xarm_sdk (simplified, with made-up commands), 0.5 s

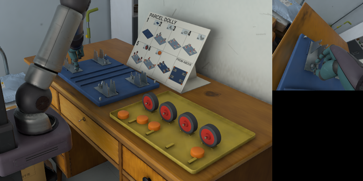R 419 400 48, 15 -4 -99, 27 96 0, 5, tips 13 34 123, 16 64 125, 7 44 68, -10 41 61, -21 40 55. Base. Camera -258 -977 661, 54 71 -44, 80 -60 0
arm.set_servo_cartesian([418.6, 399.6, 47.8, -180.0, 8.9, 164.4])
arm.set_gripper_position(43)
arm.move_thumb(13.4, 34.0, 123.4)
arm.move_index(15.9, 63.9, 124.7)
arm.move_middle(6.8, 43.8, 68.5)
arm.move_ring(-9.5, 41.0, 61.1)
arm.move_little(-21.2, 40.1, 55.4)
base.move(0.0, 0.0, 0.0)

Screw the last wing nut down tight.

arm.set_servo_cartesian([419.1, 399.5, 47.9, -180.3, 6.7, 141.5])
arm.set_gripper_position(42)
arm.move_thumb(15.4, 33.8, 124.4)
arm.move_index(15.2, 64.7, 124.6)
arm.move_middle(5.8, 43.8, 71.4)
arm.move_ring(-9.5, 40.8, 63.4)
arm.move_little(-21.0, 39.7, 56.5)
base.move(0.0, -0.1, 0.0)
